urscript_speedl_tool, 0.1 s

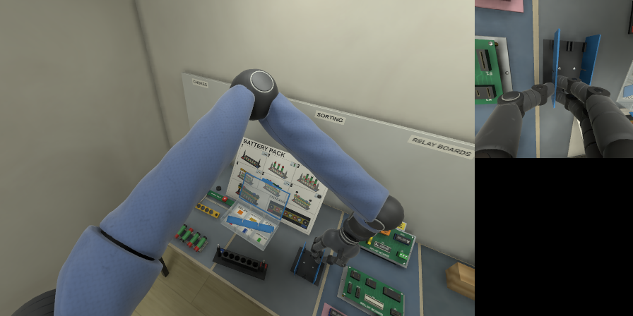R 322 797 372, -15 99 9, -84 -17 52, 0, tips 0 -9 175, 15 10 178, -15 10 178. Base. Camera 845, 1 65 76, 100 -1 0

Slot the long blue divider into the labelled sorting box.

speedl(in_tool([0.004, -0.004, 0.018, 0.00, 0.00, 0.00]), a=5)
rq_move(255)
set_thumb([0.000, 0.000, 0.000])
set_index([0.000, 0.000, 0.000])
set_middle([0.000, 0.000, 0.000])
set_base([0.000, 0.000, 0.00])
